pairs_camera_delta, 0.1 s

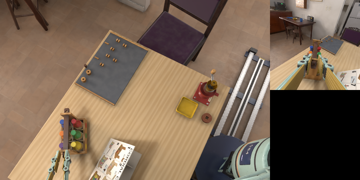R -323 296 1002, -7 -63 78, 100 -7 3, 25. Base. Camera 1276, 0 -33 -94

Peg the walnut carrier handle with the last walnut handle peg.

position x=+0 y=-16 z=-21 rotation rx=-1.5 ry=+0.2 rz=+0.8 | base forward=+0 left=+0 turn_left=+0.0
